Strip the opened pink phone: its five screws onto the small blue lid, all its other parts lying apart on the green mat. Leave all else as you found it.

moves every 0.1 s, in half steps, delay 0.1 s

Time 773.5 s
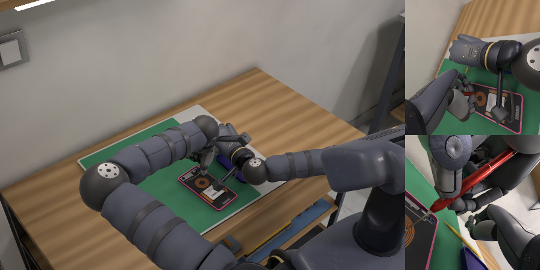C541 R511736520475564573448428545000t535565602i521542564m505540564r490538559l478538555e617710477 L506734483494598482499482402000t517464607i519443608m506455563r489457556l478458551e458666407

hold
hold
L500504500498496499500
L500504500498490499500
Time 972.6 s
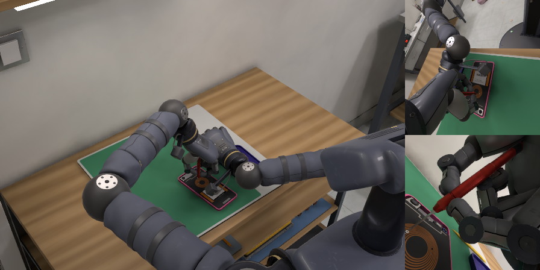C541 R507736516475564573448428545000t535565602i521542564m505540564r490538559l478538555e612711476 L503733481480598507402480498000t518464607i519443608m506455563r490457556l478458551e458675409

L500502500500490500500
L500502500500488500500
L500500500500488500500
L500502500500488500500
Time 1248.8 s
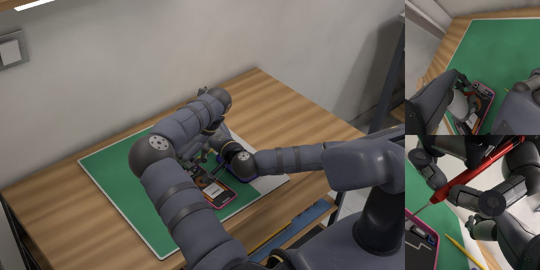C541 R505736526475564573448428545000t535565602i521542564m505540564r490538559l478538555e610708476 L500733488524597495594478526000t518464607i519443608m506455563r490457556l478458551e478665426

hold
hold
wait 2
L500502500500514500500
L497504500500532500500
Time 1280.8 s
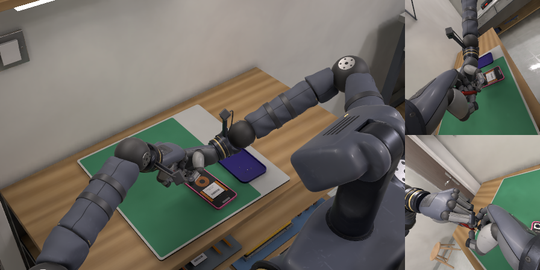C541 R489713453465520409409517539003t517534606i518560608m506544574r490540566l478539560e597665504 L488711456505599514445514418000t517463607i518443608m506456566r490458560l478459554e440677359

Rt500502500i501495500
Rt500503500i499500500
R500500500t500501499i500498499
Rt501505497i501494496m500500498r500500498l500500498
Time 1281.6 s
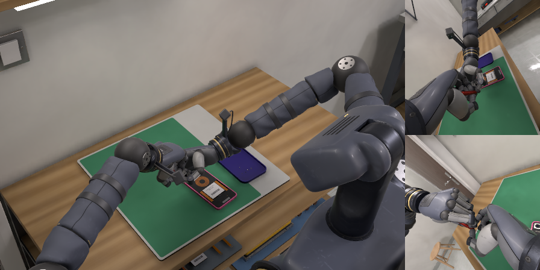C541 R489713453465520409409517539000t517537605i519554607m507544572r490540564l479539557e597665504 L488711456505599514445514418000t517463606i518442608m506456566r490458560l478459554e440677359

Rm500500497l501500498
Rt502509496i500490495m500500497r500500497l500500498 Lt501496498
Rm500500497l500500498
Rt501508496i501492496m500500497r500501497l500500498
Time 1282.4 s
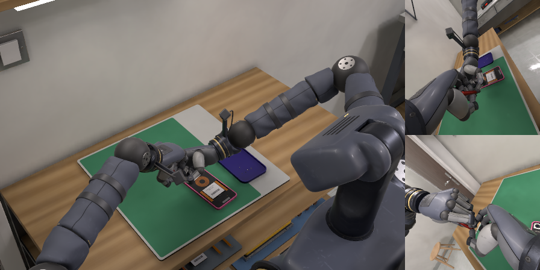C541 R489713453465520409409517539000t518536606i519553608m507544564r490541557l479541552e597665504 L488711456505599514445514418000t518463606i518443608m506456566r490458560l478459554e440677359

Rm500501499l501499502
Rr500501500
hold
Rl501498501
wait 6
Lt500498499i500501500
Lt499500500i500501500
Lt500502500i500498500
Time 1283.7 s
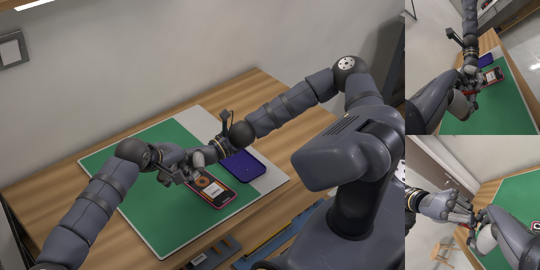C541 R489713453465520409409517539000t518536606i519554608m507545563r490542557l479538554e597665504 L488711456505599514445514418000t518463607i518442608m506456566r490458560l478459554e440677359

Lt500503500i500497500
Lt500504500i499495500
Lt500507499i499492500m500500502r500501502l500500501
Lt500509500i499493500m500500505r500502503l500500502
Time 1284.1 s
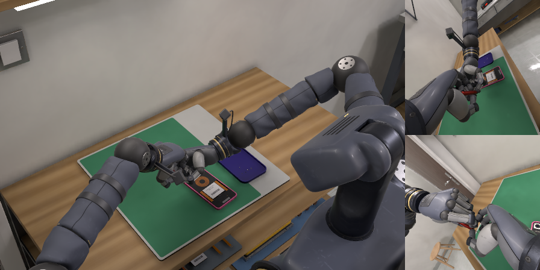C541 R489713453465520409409517539000t518536606i519554608m507545563r490542557l479538554e597665504 L488711456505599514445514418004t517467607i518439608m506456566r490458560l478459554e440677359

Lt500510501m500500506r500502503l500500503
Lt500507501m500500505r500501503l500500502
Lt500504500m500500503l500500502
Lm500500502r500500502
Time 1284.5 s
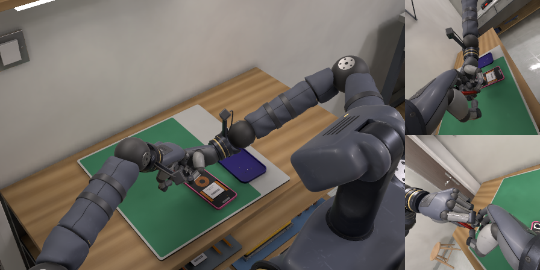C541 R489713453465520409409517539000t518536606i519554608m507545563r490542557l479538554e597665504 L488711456505599514445514418018t517478607i517432608m506457573r490460564l478459558e440677359

Lt500500499r500500502
L498496499t499499499l501502502
L497486495t499498499r500499501
L492472491t499497499l501501501
L490460487t500497501
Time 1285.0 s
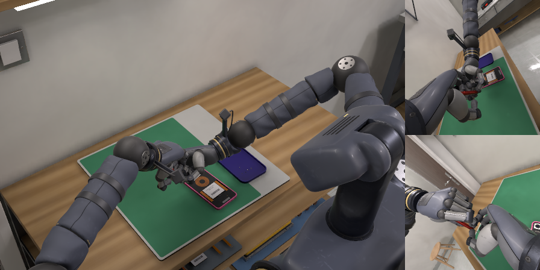C541 R489713453465520409409517539000t518536606i519554608m507545563r490542557l479538554e597665504 L487709456505599514445514418017t517476606i517432608m506457574r490460566l479461559e440677358

L487446481
L482428475
L470424465
L452434455e500476456
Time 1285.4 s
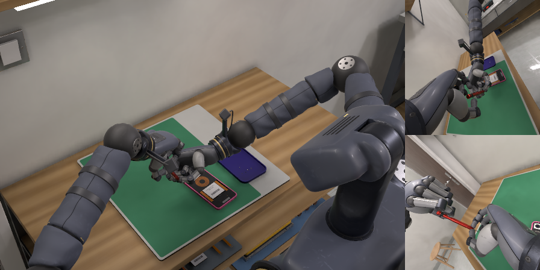C541 R489713453465520409409517539000t518536606i519554608m507545563r490542557l479538554e597665504 L484696451505599514445514418014t517474607i517432608m506457574r490460566l479461559e439673355

L437450448
L426468442
L420478439
L420482439
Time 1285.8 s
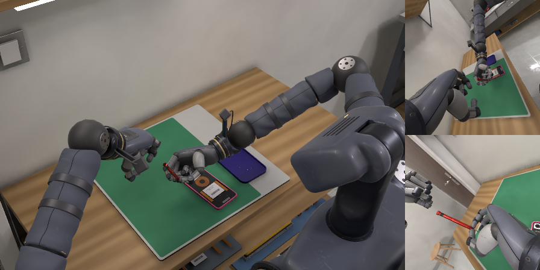C541 R489713453465520409409517539000t518536606i519554608m507545563r490542557l479538554e597665504 L469686439505599514445514418014t517474607i517432608m506457574r490460566l479461559e439671343

L420482439e506502445
L420482439e507500454
L420480439e508500460
L420482439e507502467
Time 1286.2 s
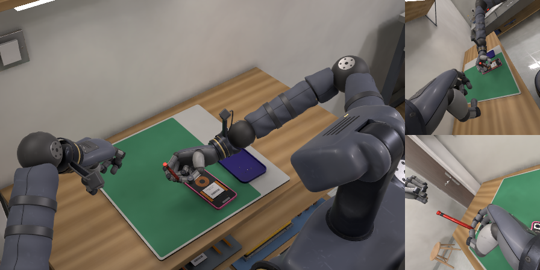C541 R489713453465520409409517539000t518536606i519554608m507545563r490542557l479538554e597665504 L452682426505599514445515418014t517474607i517432608m506457574r490460566l479461559e441672331

L424482442e506500474
L431484448e505498481
L450488464
L479494485
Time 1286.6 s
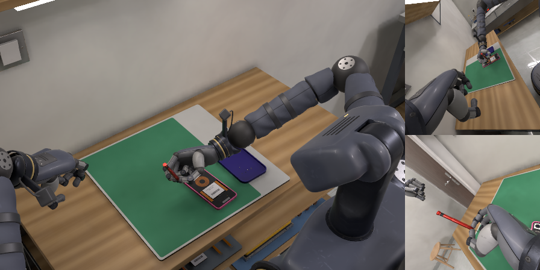C541 R489713453465520409409517539000t518536606i519554608m507545563r490542557l479538554e597665504 L436679414505599514445515418014t517474607i517432608m506457574r490460566l479461559e442672325

hold
hold
hold
hold
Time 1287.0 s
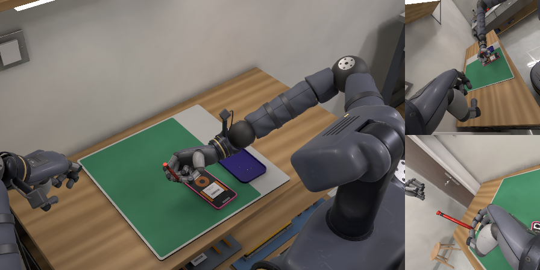C541 R489713453465520409409517539000t518536606i519554608m507545563r490542557l479538554e597665504 L435678413505599514445514418014t517474607i517432608m506457574r490460566l479461559e442672325

R506502515501510493500
R510504532501520486500
R514502540501526483500
R514504543501528480500
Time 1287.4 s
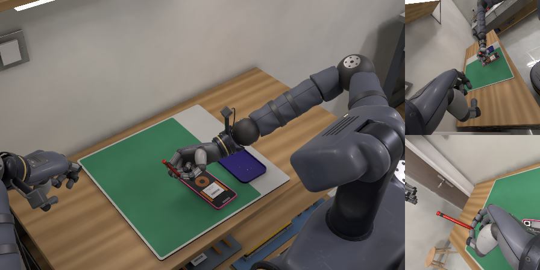C541 R490714458457523413415523548000t518536606i519554608m507545563r490542557l479538554e600664504 L435678413505599514445514418014t517474607i517432608m506457574r490460566l479461559e442672325

R514504546501528477500
R514504546501528477500
R513504544502528478500
R513504544502530478500
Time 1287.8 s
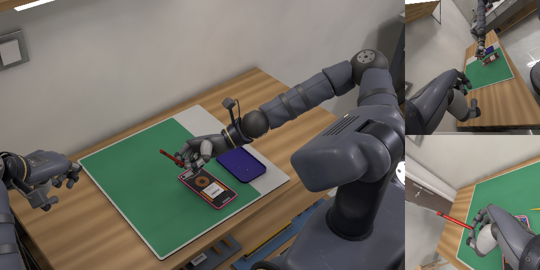C541 R493715468444532424432535564000t518536606i519554608m507545563r490542557l479538554e607660503 L435678413505599514445514418014t517474607i517432608m506457574r490460566l479461559e442672325

R513504544501530477500
R511504543501528477500e508480494
R511504543502528478500e508492496
R510504545502528478500e506500499
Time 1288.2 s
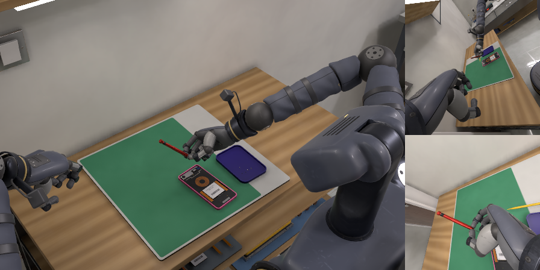C541 R495717479435543437455544577000t518536606i519554608m507545563r490542557l479538554e610656502 L435678413505599514445514418014t517474607i517432608m506457574r490460566l479461559e442672325

R511504546502528478500e502504501
R513504544501530477500e497502500
R511504543501530477500e490496500
R508504543502528478500e484496500
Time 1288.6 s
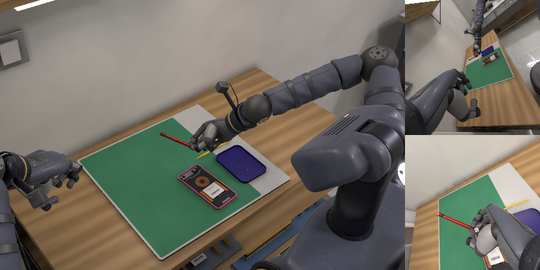C541 R497718489431555453481549585000t518536606i519554608m507545563r490542557l479538554e611656502 L435678413505599514445514418014t517474607i517432608m506457574r490460566l479461559e442672325

R508504543502528478500e482498500
R510504545501530477500e476492498
R508502543501530477500
R508504543502528478500l500500501
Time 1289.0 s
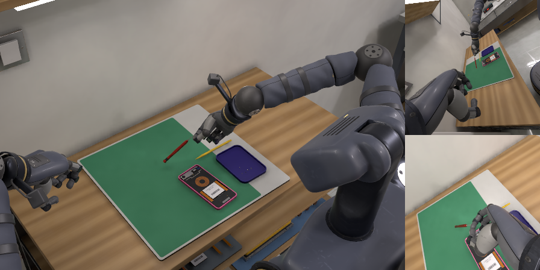C541 R499719500432567469508549587000t518539604i520551606m507545562r490542557l479538554e608655502 L435678413505599514445514418014t517474607i517432608m506457574r490460566l479461559e442672325

R508506543504528477500
R506504536503524481500
R503502518
hold
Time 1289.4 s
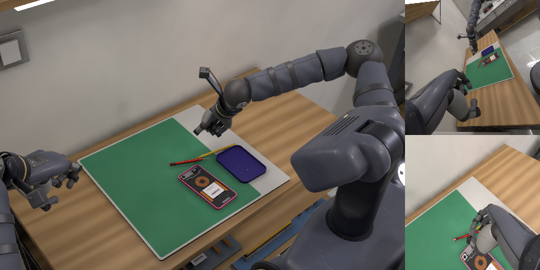C541 R501721508438576482531545584000t519539604i520551606m507545562r490542557l479538554e601652501 L435678413505599514445514418014t517474607i517432608m506457574r490460566l479461559e442672325

R503500500500500500500
hold
hold
Ri500499500
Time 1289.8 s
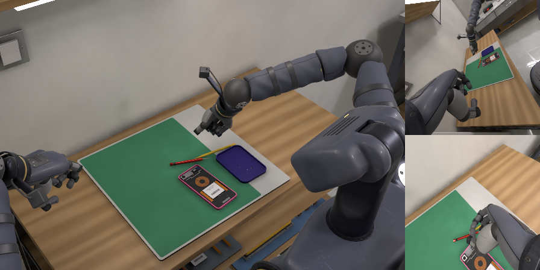C541 R501721508438577482531545584000t519539604i520551606m507545562r490542557l479538554e600652501 L435678413505599514445514418014t517474607i517432608m506457574r490460566l479461559e442672325

Rt500497505i498506508m500500501
Rt500482517i496525519m500499504r500499502
Rt499462520i495545517m500498507r500500503l501500502
Rt497459513i498543508m499500508r500499504l500500503
Rt498470504i500530499m500500506r500499507
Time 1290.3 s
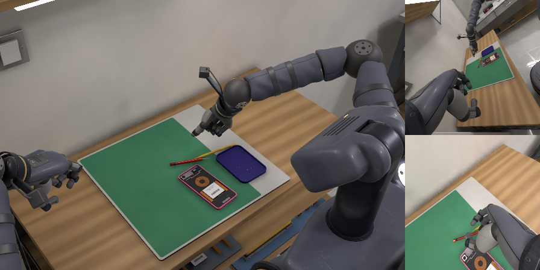C541 R501721508438577482531545584023t519522621i515576625m507544566r490542558l479538555e600652501 L435678413505599514445514418014t517474607i517432608m506457574r490460566l479461559e442672325

Rt498485499m500500505l500500502
Rt499492499r500499505
Rt499495499r500500502l501500501
Rl501501501
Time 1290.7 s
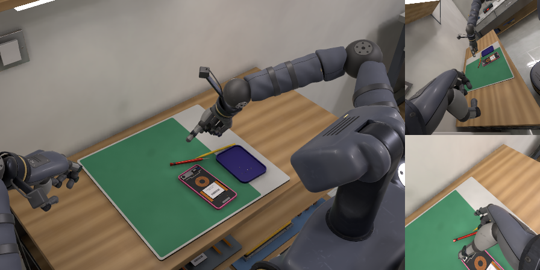C541 R501721508438577482531545584068t516491624i515605624m506543574r490540565l478538558e600652501 L435678413505599514445514418014t517474607i517432608m506457574r490460566l479461559e442672325

Rt499500500i500498501l500501502
R497502497505494497500t500509501i500486501l500501501
R494506495514482493500t500517501i500484501
R491510492517474488500i500487501
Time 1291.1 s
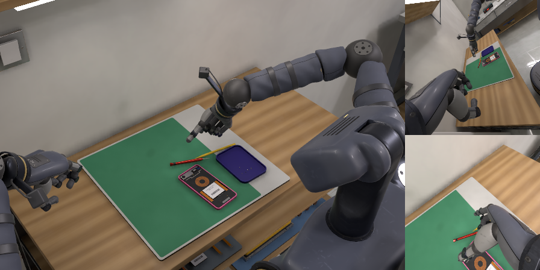C541 R501721508439577482530543585067t515490624i515601625m506543574r490540566l479539560e600652501 L435678413505599514445514418014t517474607i517432608m506457574r490460566l479461559e442672325

R488510493519472490500t500511500i500488500
R488510493519472490500t500514500i500487500
R491510492519472490500t500515500
R489510491519474490500t500512500i500488500e479490493
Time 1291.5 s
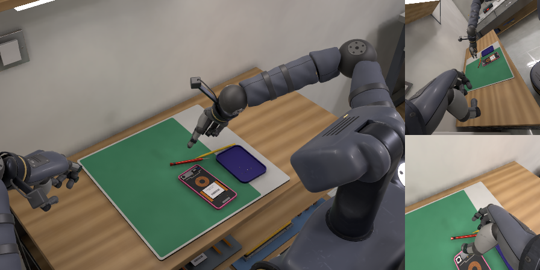C541 R499723507450584482514529595039t515509624i515582626m506543574r490540566l479539559e596651500 L435678413505599514445514418014t517474607i517432608m506457574r490460566l479461559e442672325

R489510491519474490500t500510500i500488500
R489510491520472488500t500508500i500488500
R491510492519472490500t500509500i500494500e489514504
R491510492519474490500t500499500i500498500e491518505
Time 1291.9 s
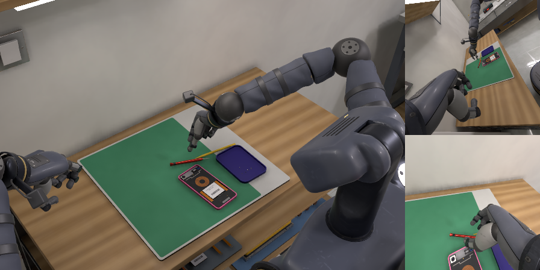C541 R497726505461591485496514599018t515523624i515567626m507543574r490540566l479539559e592650499 L435678413505599514445514418014t517474607i517432608m506457574r490460566l479461559e442672325

R492512494519474490500t501509498i502488497m500500499r500500499l500500499
R492516491515478492500t500503500i500498500m499500500r499500500l501500500
R494524492511486493500t501510498i501492498m500500499r500500499
R495528496507492498500t501520493i502483493m500500497r500500497l500500498
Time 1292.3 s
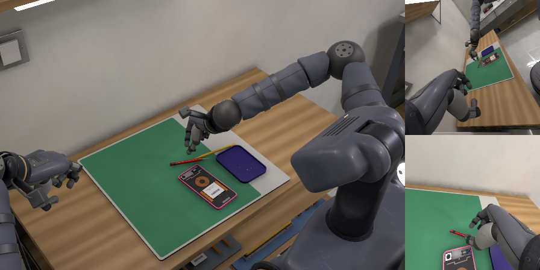C541 R496729504470595491478502597006t516530624i517559624m506543573r490540566l479539559e589652499 L435678413505599514445514418014t517474607i517432608m506457574r490460566l479461559e442672325

R498526499t499499501i499504501m500500501r500500501l500500501
R500518500r500500501l500500501
Rt499491503
R500500500500500500500
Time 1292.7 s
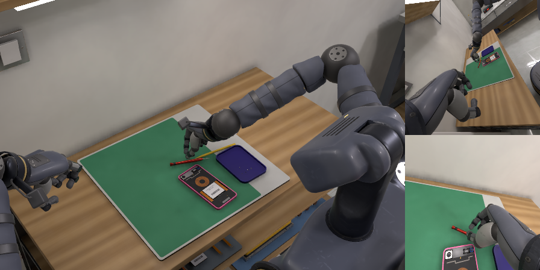C541 R495734503471595493474500597002t515534624i516559625m506543574r490540566l479539559e587655500 L435678413505599514445514418014t517474607i517432608m506457574r490460566l479461559e442672325

hold
hold
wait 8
R497506497
R494512495500498500500
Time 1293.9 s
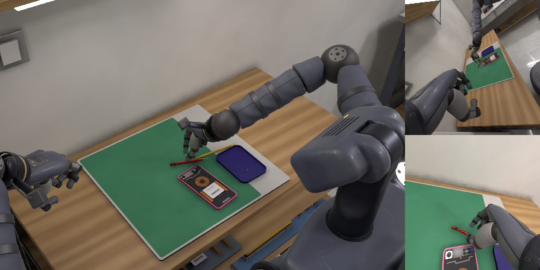C541 R495734503471595493474500597008t515531624i515563626m506544575r490540566l479539560e587655500 L435678413505599514445514418014t517474607i517432608m506457574r490460566l479461559e442672325

R494516498
R497516500
R500512500
R501508498
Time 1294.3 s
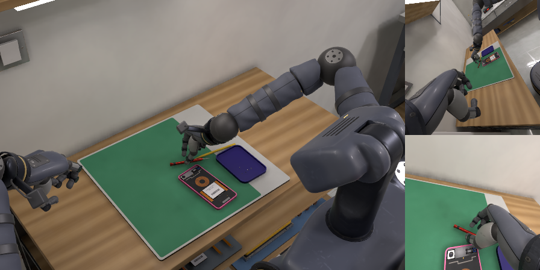C541 R494737503472596492473500596008t515531624i515563626m506544575r490540566l479539560e586657500 L435678413505599514445514418014t517474607i517432608m506457574r490460566l479461559e442672325

R501506498e503516505
R500504500e505520507
Re502514504
hold
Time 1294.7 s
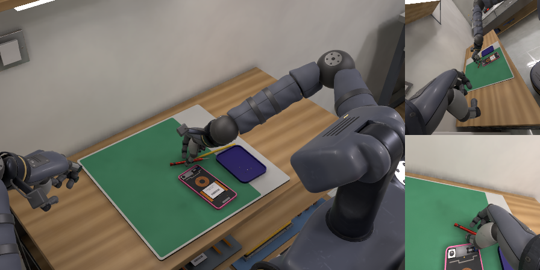C541 R494739502471596492473500596008t515531624i515563626m506544575r490540566l479539560e586660501 L435678413505599514445514418014t517474607i517432608m506457574r490460566l479461559e442672325

hold
hold
R500502500
hold
R502502501
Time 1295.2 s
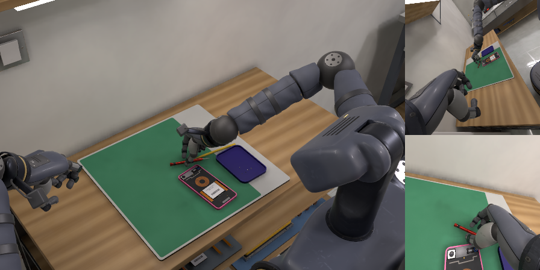C541 R494739503471596492473500596008t515531624i515563626m506544575r490540566l479539560e586660501 L435678413505599514445514418014t517474607i517432608m506457574r490460566l479461559e442672325

hold
R500502500
hold
R500502500
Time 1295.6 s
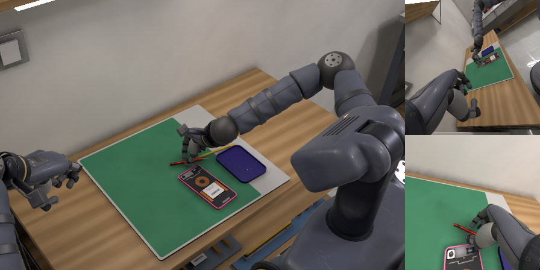C541 R494739503471596492473500596008t515531624i515563626m506544575r490540566l479539560e586661502 L435678413505599514445514418014t517474607i517432608m506457574r490460566l479461559e442672325

R501502498
R501502498
R500504500
hold
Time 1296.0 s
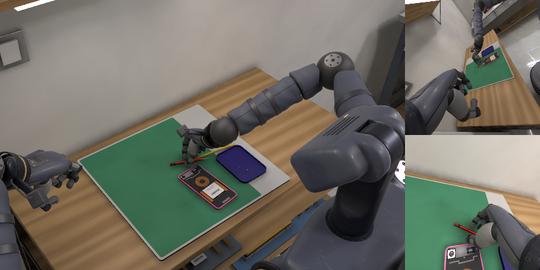C541 R494740503471595492473500596007t515531624i515563626m506544575r490540566l479539560e586661502 L435678413505599514445514418014t517474607i517432608m506457574r490460566l479461559e442672325

R500500500t500499500
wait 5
Rt500501500i500497500
Rt500504500i500495500
Ri500494500
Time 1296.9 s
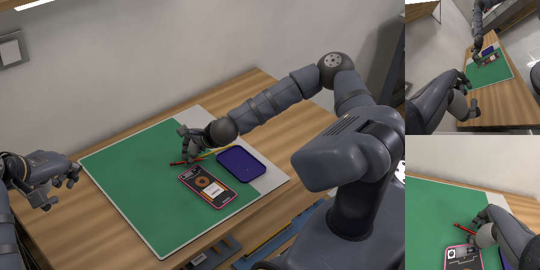C541 R494740503471596492473500596008t515531624i515563626m506543575r490540566l479539560e586661502 L435678413505599514445514418014t517474607i517432608m506457574r490460566l479461559e442672325

Rt500505500i501494500
Rt500504500i501494500
Rt500504500i501494500
Rt500505500i500496500
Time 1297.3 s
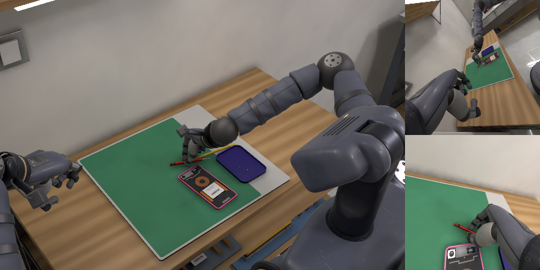C541 R494740502471596492473500596000t515535624i516556626m506543575r490540566l479539560e586661502 L435678413505599514445514418014t517474607i517432608m506457574r490460566l479461559e442672325

Rt500502499i500496498
Rt500505498i501492497m500500498r500500499l500500499
Rt500507498i501492497m500500497r500500497l500500497
Rt501509497i501495498m500500497
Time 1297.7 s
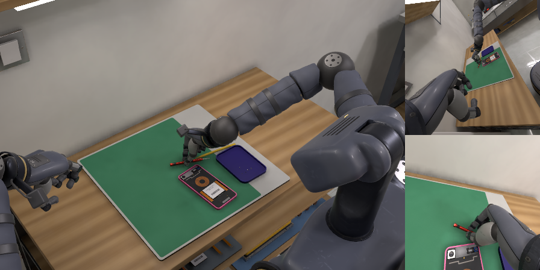C541 R494740503471595492473500596000t515535625i517552626m506543574r490540566l479539559e586661502 L435678413505599514445514418014t517474607i517432608m506457574r490460566l479461559e442672325

Rt501510497i500497499m500500497r500500497
Ri500498499m500500497r500500497l501501498
Rm500500497
hold
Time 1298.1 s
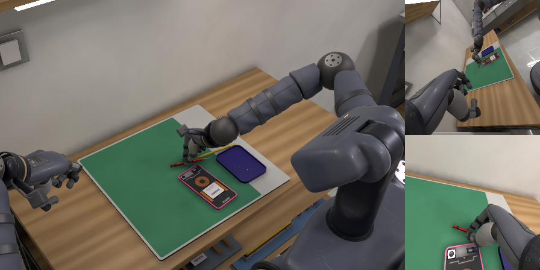C541 R494739503471595492473500596000t515535625i517550625m506544570r490540562l479539556e586661502 L435678413505599514445514418014t517474607i517432608m506457574r490460566l479461559e442672325

Rm500500498r500501498l500500499
hold
hold
hold
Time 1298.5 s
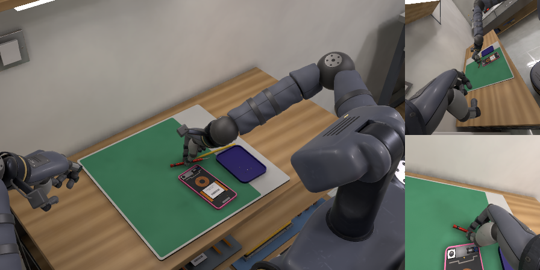C541 R494739502471595492473500596000t515535624i517550625m506544567r490541560l479540555e586661502 L435678413505599514445514418014t517474607i517432608m506457574r490460566l479461559e442672325

R500500500
R500498500
R500496500
R500494500t500508498i501494498
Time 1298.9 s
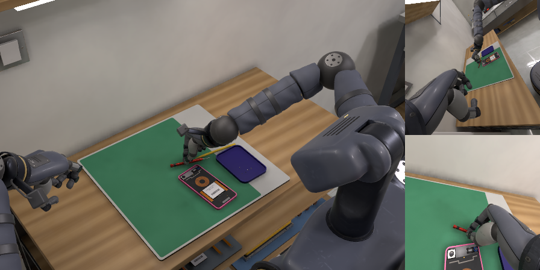C541 R494739502471595492473500596000t515538624i517548624m506544567r490541560l479540555e586661502 L435678413505599514445514418014t517474607i517432608m506457574r490460566l479461559e442672325

R500490500
R500488500t501509498i501495498m500501499r500501499l500501499
R500488500t501511497i501493497m500501498r500501498l500501498
R500490500t501512497m500501497
